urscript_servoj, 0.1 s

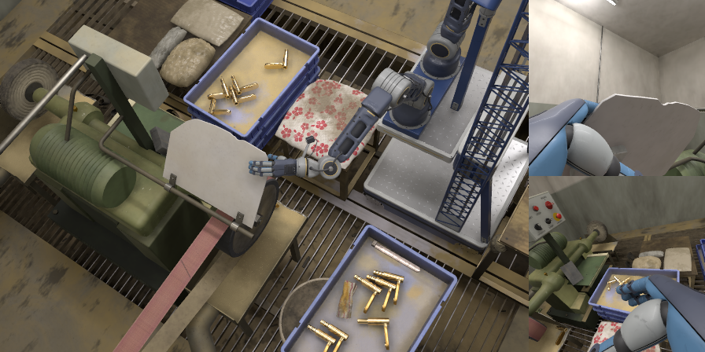R joints -1 -11 -13 123 62 60 -11, 548 -30 1014, -14 88 -45, 96 1 -28, 81, tips 13 -10 103, 18 89 104, 3 90 105, -11 90 102. L joints 90 32 9 80 -67 -54 103, 449 758 1067, 95 11 -28, -10 -78 -62, 81, tips 12 11 103, 17 -90 104, 3 -90 105, -11 -90 102. Torso joints 301. Camera -182 1348 2620, 34 -31 -89, -83 -55 -12
servoj([-0.0203, -0.1991, -0.2276, 2.1429, 1.0789, 1.0512, -0.1972]) # right
rq_move(0) # right
set_thumb([0.013, -0.010, 0.103]) # right
set_index([0.018, 0.089, 0.104]) # right
set_middle([0.003, 0.090, 0.105]) # right
set_ring([-0.011, 0.090, 0.102]) # right
servoj([1.5729, 0.5567, 0.1638, 1.3955, -1.1665, -0.9496, 1.8044]) # left
rq_move(0) # left
set_thumb([0.012, 0.011, 0.103]) # left
set_index([0.017, -0.090, 0.104]) # left
set_middle([0.003, -0.090, 0.105]) # left
set_ring([-0.011, -0.090, 0.102]) # left
set_torso([0.301])

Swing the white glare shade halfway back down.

servoj([1.5849, 0.5735, 0.1561, 1.4431, -1.2309, -1.0700, 1.7051]) # left
set_index([0.019, -0.088, 0.104]) # left
